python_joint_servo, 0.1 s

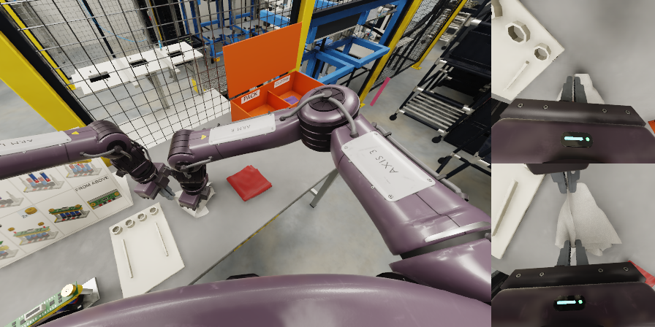R joints 90 -6 -110 81 -63 0 108, 420 134 44, 5 13 -99, 94 -33 0, 9. L joints 99 52 -123 100 -57 15 27, 454 230 43, -9 -25 -97, 94 -33 0, 3. Torso joints 775. Base. Head -6 53. Camera 131 -5 628, 60 -6 -80, -10 -100 0
right.servo_j([1.575, -0.111, -1.912, 1.419, -1.100, 0.004, 1.883])
right.gripper.move(0.009)
left.servo_j([1.728, 0.914, -2.140, 1.738, -0.997, 0.255, 0.477])
left.gripper.move(0.003)
torso.move(0.775)
base.move(0.000, 0.000, 0.000)
head.move(-0.099, 0.919)

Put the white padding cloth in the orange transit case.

right.servo_j([1.573, -0.119, -1.913, 1.405, -1.099, 0.006, 1.879])
right.gripper.move(0.005)
left.gripper.move(0.000)
